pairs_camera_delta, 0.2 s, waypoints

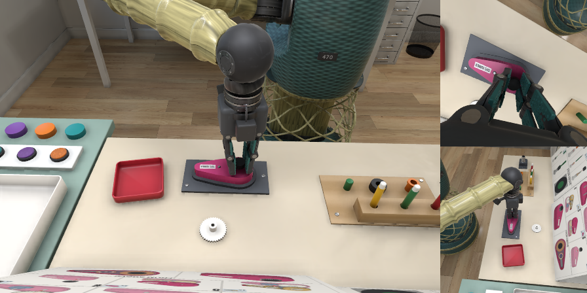R 39 26 629, 1 72 69, 99 -9 8, 21. Camera 1311, -1 -72 -69

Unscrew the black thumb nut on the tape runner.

position x=-1 y=+1 z=+0 rotation rx=+0.0 ry=-4.6 rz=-4.5 grip=+11
